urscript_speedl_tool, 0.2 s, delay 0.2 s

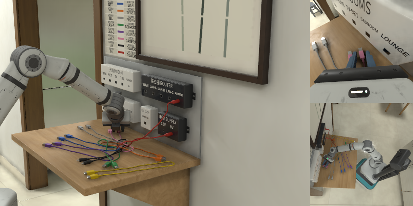R -155 547 1836, 0 66 75, 100 0 1, 27. Base. Camera 564, 0 23 97, 100 0 0

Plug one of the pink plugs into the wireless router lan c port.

speedl(in_tool([-0.001, 0.004, 0.002, 0.00, 0.00, 0.00]), a=5)
rq_move(255)
set_base([0.000, 0.000, 0.00])
